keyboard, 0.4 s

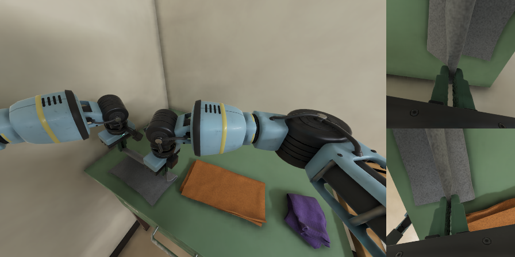R -105 397 265, -16 98 8, 53 2 85, 4. L -299 396 377, -27 95 16, -54 -1 -84, 8. Base. Head 0 38. Camera 1322, 0 62 79, 100 0 0

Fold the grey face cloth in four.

R> a19 f43 s29 x4 L> a19 f42 s30 x3
